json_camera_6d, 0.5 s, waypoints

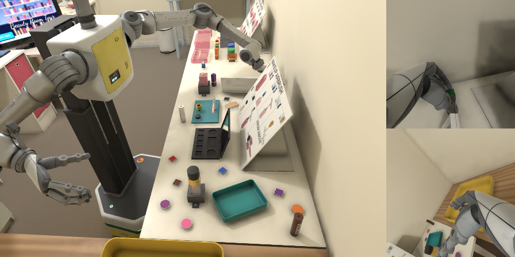R -281 116 682, 94 -3 35, 26 72 -64, 104, tips 9 -10 133, 25 112 135, 7 113 135, -11 113 131. L 403 -180 1322, 8 98 16, -99 7 9, 8, tips 17 -33 122, 18 -68 124, 7 -47 74, -11 -44 65. Base. Camera 778, -10 -76 -64
{"right": {"position": [-0.281, 0.116, 0.682], "rotation": [0.235, -0.690, -0.684, 0.258, 0.723, -0.641], "gripper": 0.104, "thumb": [0.009, -0.010, 0.133], "index": [0.025, 0.112, 0.135], "middle": [0.007, 0.113, 0.135], "ring": [-0.011, 0.113, 0.131]}, "left": {"position": [0.403, -0.180, 1.322], "rotation": [-0.081, 0.169, -0.982, -0.993, 0.070, 0.093], "gripper": 0.008, "thumb": [0.017, -0.033, 0.122], "index": [0.018, -0.068, 0.124], "middle": [0.007, -0.047, 0.074], "ring": [-0.011, -0.044, 0.065]}, "base": [0.000, 0.000, 0.000]}

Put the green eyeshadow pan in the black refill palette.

{"right": {"position": [-0.281, 0.116, 0.682], "rotation": [0.235, -0.689, -0.685, 0.258, 0.724, -0.640], "gripper": 0.104, "thumb": [0.009, -0.010, 0.133], "index": [0.025, 0.112, 0.135], "middle": [0.007, 0.113, 0.135], "ring": [-0.011, 0.113, 0.131]}, "left": {"position": [0.375, -0.253, 1.254], "rotation": [-0.080, 0.168, -0.982, -0.993, 0.069, 0.093], "gripper": 0.000, "thumb": [0.018, -0.037, 0.121], "index": [0.019, -0.064, 0.123], "middle": [0.007, -0.047, 0.074], "ring": [-0.011, -0.045, 0.065]}, "base": [0.000, 0.000, 0.000]}
